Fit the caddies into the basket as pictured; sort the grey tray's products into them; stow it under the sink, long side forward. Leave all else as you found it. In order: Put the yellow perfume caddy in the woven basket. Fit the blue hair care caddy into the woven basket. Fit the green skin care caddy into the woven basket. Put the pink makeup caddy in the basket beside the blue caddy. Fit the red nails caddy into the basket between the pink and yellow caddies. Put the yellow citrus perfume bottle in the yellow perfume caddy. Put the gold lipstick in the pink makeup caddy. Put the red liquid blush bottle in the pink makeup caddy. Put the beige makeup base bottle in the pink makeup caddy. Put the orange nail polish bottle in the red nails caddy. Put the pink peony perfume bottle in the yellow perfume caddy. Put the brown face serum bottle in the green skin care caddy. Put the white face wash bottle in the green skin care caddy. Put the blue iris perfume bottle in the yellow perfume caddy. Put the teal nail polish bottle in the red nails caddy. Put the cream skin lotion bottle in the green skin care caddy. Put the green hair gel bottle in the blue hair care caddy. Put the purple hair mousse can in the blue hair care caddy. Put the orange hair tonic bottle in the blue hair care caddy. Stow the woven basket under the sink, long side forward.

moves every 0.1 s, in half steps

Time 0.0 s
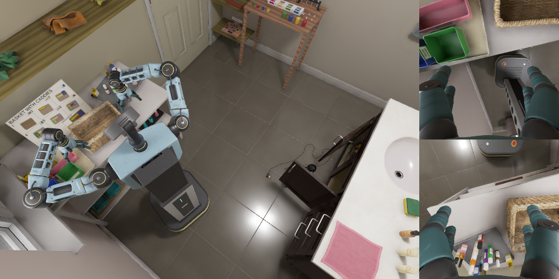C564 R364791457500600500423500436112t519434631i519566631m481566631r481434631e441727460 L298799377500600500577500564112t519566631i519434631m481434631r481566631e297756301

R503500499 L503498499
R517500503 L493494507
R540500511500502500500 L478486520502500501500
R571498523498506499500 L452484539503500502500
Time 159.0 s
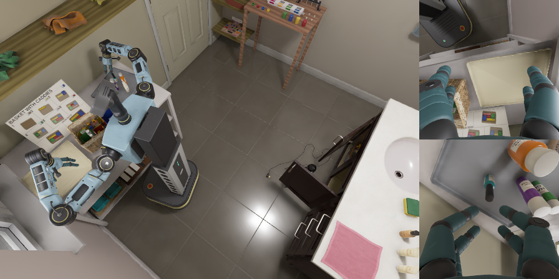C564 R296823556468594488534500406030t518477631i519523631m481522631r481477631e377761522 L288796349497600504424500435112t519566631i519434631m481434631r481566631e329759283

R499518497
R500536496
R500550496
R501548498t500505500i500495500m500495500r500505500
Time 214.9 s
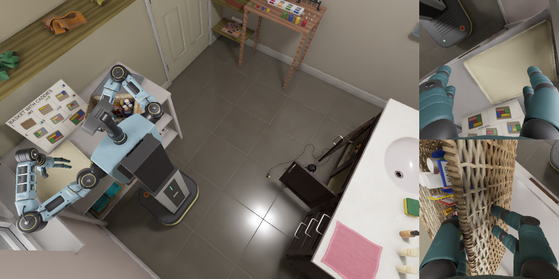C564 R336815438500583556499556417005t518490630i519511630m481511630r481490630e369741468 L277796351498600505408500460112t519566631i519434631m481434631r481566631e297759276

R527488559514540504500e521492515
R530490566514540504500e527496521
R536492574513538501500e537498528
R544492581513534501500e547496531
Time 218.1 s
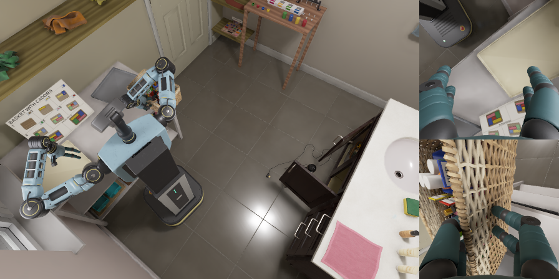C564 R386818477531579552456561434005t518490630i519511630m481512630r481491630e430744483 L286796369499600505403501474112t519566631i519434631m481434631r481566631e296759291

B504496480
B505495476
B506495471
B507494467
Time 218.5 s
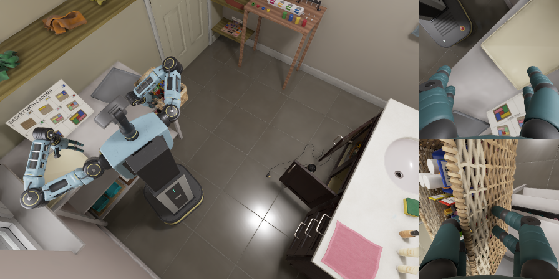C564 R396818481535580550451561437005t518490630i519511630m481512630r481491630e439744484 L288796381499600505402500482112t519566631i519434631m481434631r481566631e291759302

B508493463
B508493459
B509492455
B510491452
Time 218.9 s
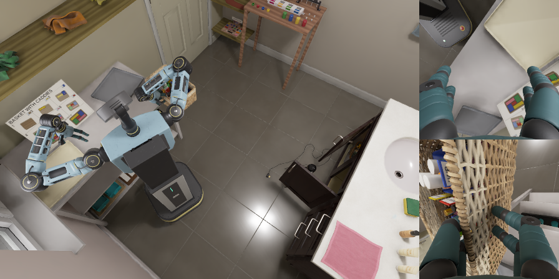C564 R411818486541580545443561444005t518490630i519511630m481512630r481491630e453744483 L291796401500600505400500494112t519566631i519434631m481434631r481566631e284759321

B511491448
R499490497513500494500 B512490444
B512489441
B513489438
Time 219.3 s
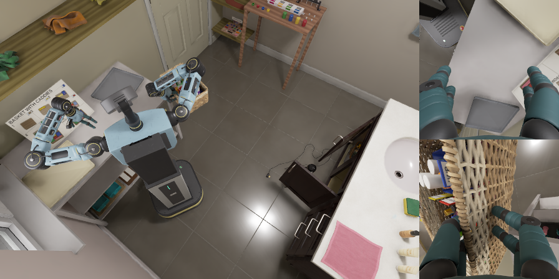C564 R432818490548579537435561455005t518490630i519511630m481512630r481491630e472744480 L299796427501600504401500512112t519566631i519434631m481434631r481566631e279759348

B513488435
B514487432
B515487429
R500490496512502491500 B515487427
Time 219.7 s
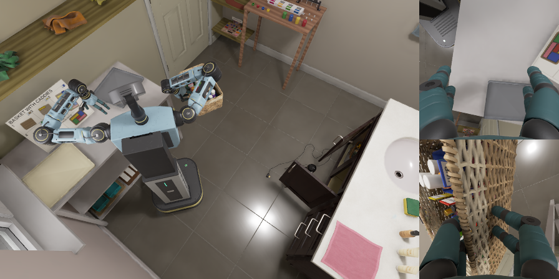C564 R458818490555579526427561469005t518490630i519511630m481512630r481491630e494744472 L315796456502600504405500532112t519566631i519434631m481434631r481566631e278759382

B515486425
B516485422
R499488494 B516485420
B516485419
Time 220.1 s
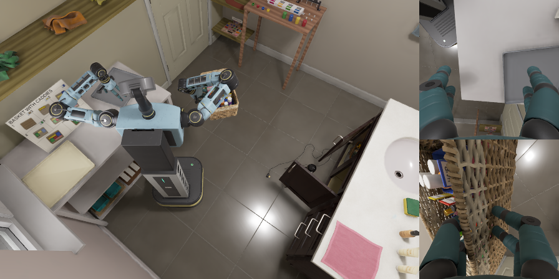C564 R486818483560579513422561488005t518490630i519511630m481512630r481491630e517744457 L339796483503600504416500554112t519566631i519434631m481434631r481566631e286759420

B517485417
B518484416
B518484415
B517484414
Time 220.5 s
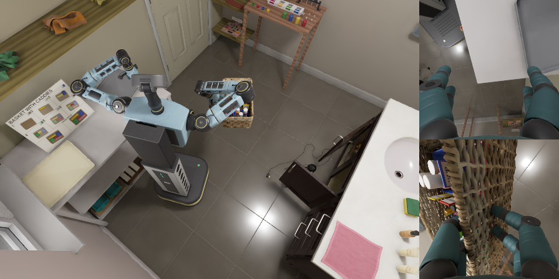C564 R514818469561579497421561509005t518490630i519511630m481512630r481491630e538744436 L372796507504600503432500573112t519566631i519434631m481434631r481566631e304759458

B517484413
B517483413
R496488495503500488500 B518483413
B518484413
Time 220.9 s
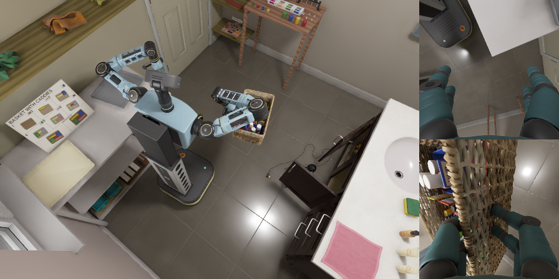C564 R538818446558579482426561529005t518490630i519511630m481512630r481491630e552744409 L411796520504600502454500589112t519566631i519434631m481434631r481566631e333759492

B518484413
B517484414
B517484414
B517484415
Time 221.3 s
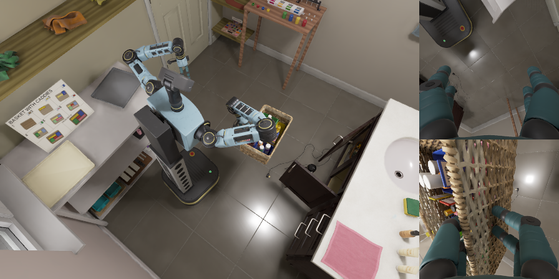C564 R555818419551580467436560547005t518490630i519511630m481512630r481491630e559744379 L451796524505600501478500598112t519566631i519434631m481434631r481566631e369759516

B517484417
B517485418
B516485419
B516485421
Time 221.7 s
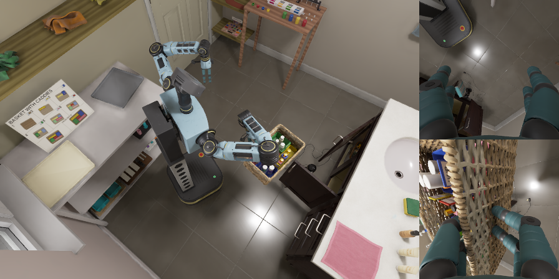C564 R564818390541580456449560562005t518490630i519511630m481512630r481491630e558744350 L490796517504600500503500600112t519566631i519434631m481434631r481566631e408759530

B516486424
B515487426
B514487428
B514487431
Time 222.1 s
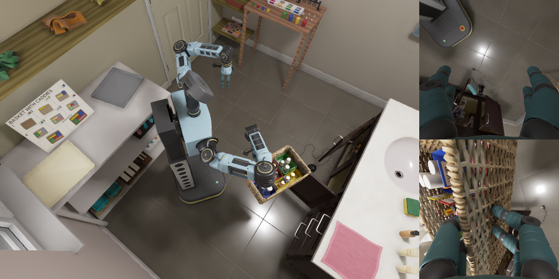C564 R566818363530580448464560571005t518490630i519511630m481512630r481491630e551744324 L522796503504600499525500597112t519566631i519434631m481434631r481566631e446759534

B514488434
B513488437
B513489440
B512490443
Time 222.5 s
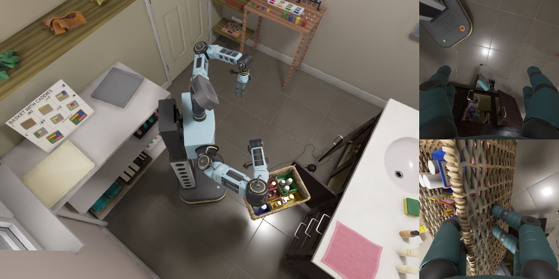C564 R563818340520580443479560577005t518490630i519511630m481512630r481491630e541744304 L546796486504600498543500590112t519566631i519434631m481434631r481566631e478759530

B511490446
B510491450
B510492454
B509493458
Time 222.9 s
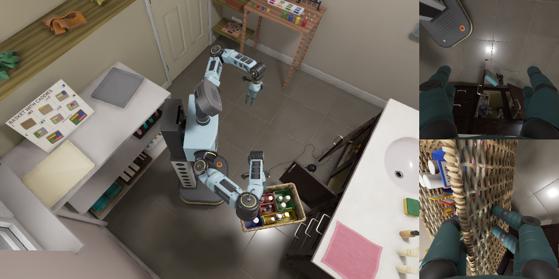C564 R557818322511580441490560579005t518490630i519511630m481512630r481491630e530744290 L562796469504600497556500583112t519566631i519434631m481434631r481566631e502759523

B508493462
B507494466
B506494470
B506495474
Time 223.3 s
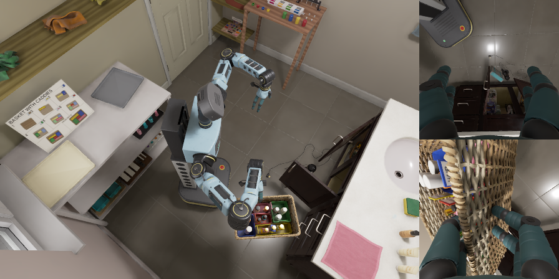C564 R552818311506580440498560580005t518490630i519511630m481512630r481491630e521744282 L571796457503600497564500577112t519566631i519434631m481434631r481566631e519759516

R497488505486500496500 B505496478
B504497482
B503498487
B502499492
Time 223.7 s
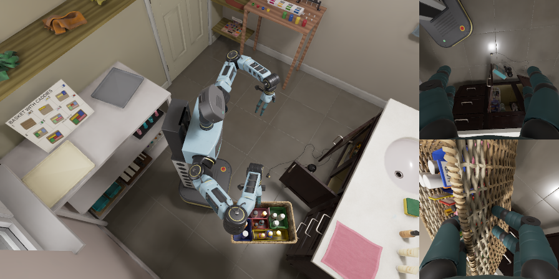C564 R550818306502580439502560580005t518490630i519511630m481512630r481491630e516744277 L576796451503600497568500574112t519566631i519434631m481434631r481566631e527759512

B500499496
hold
hold
hold
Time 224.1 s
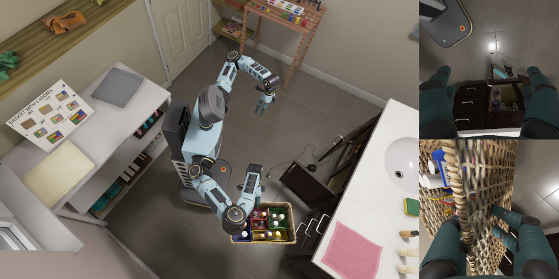C564 R549818306502580439502560580005t518490630i519511630m481512630r481491630e516744277 L576796450503600497568500573112t519566631i519434631m481434631r481566631e528759511

R498490503485500498500
hold
hold
hold
R497488505
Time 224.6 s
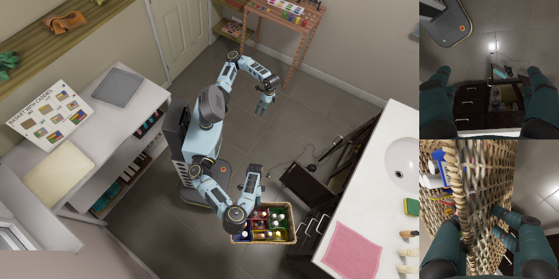C564 R549818306502579439502561579005t518490630i519511630m481512630r481491630e516744277 L576796450503600497568500573112t519566631i519434631m481434631r481566631e528759511

B501503499
B503507498
B505512497
B507516496
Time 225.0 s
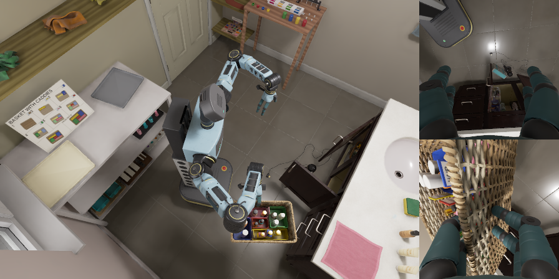C564 R551818308501579439503561579005t518490630i519511630m481512630r481491630e517744280 L578796452503600497568500573112t519566631i519434631m481434631r481566631e530759513

B509521495
B511525494
B513529493
B514532491
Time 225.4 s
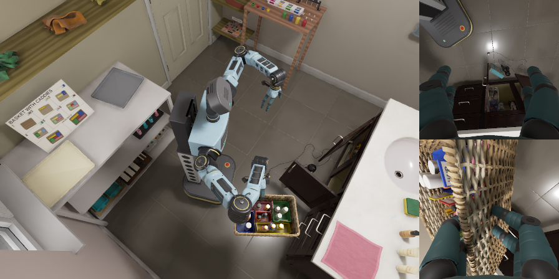C564 R556818317500579439504561579005t518490630i519511630m481512630r481491630e522744288 L587796460503600497570500572112t519566631i519434631m481434631r481566631e539759521

B516536490
B518540489
B519544489
B520548488
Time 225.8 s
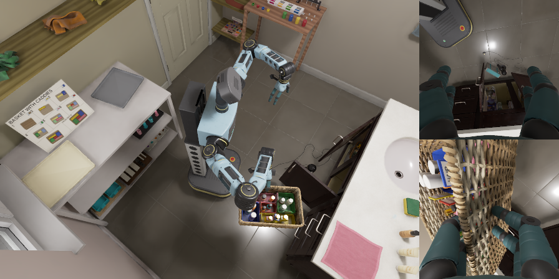C564 R566818330498579439507561579005t518490630i519511630m481512630r481491630e530744302 L601796472503600497572500569112t519566631i519434631m481434631r481566631e554759534

B522551487
B524553486
B525556485
B526558485
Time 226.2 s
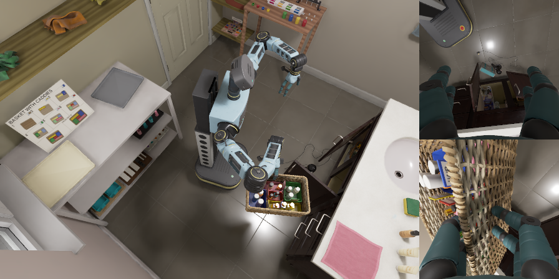C564 R578818347495579439510561579005t518490630i519511630m481512630r481491630e541744320 L620796487503600497575500566112t519566631i519434631m481434631r481566631e575759551

B527560484
B528562484
B528565483
B529566483
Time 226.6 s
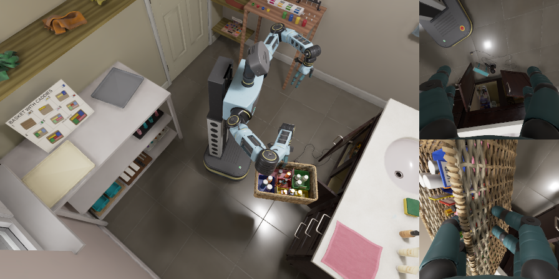C564 R594818366492579439514561578005t518490630i519511630m481512630r481491630e555744340 L643796504503600496578500562112t519566631i519434631m481434631r481566631e601759569

B530567483
B530567483
R498490503 B530568482
B531569482
